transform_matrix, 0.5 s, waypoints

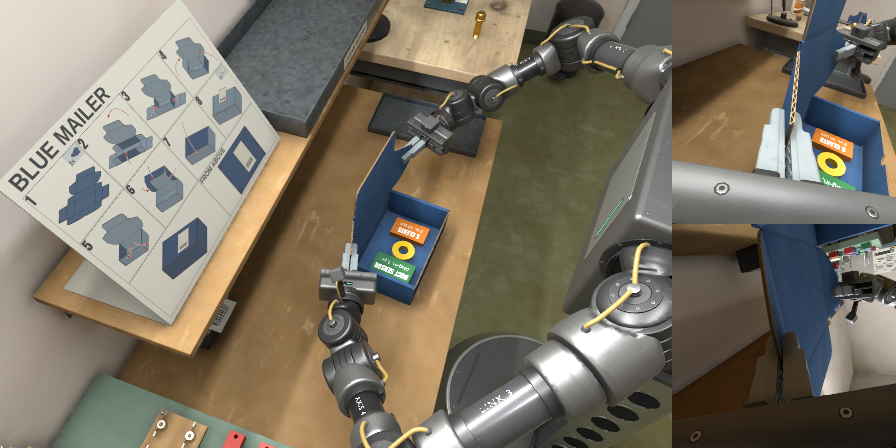R 554 -127 178, 28 95 -14, -96 28 0, 2. L 534 176 179, 41 -90 -14, -91 -41 -1, 2. Base. Camera 269 705 1073, 29 -52 -80, -87 -50 0
right matrix: -0.035 -0.961 0.275 0.554 -0.139 0.277 0.951 -0.127 -0.990 -0.005 -0.143 0.178; gripper: 0.002
left matrix: 0.052 -0.911 0.409 0.534 -0.129 -0.413 -0.902 0.176 0.990 -0.006 -0.139 0.179; gripper: 0.002
base: 0.000 0.000 0.000

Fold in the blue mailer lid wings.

right matrix: -0.089 -0.775 0.626 0.540 -0.112 0.632 0.767 -0.119 -0.990 -0.002 -0.143 0.178; gripper: 0.000
left matrix: 0.099 -0.679 0.728 0.521 -0.099 -0.735 -0.671 0.165 0.990 -0.006 -0.140 0.179; gripper: 0.000
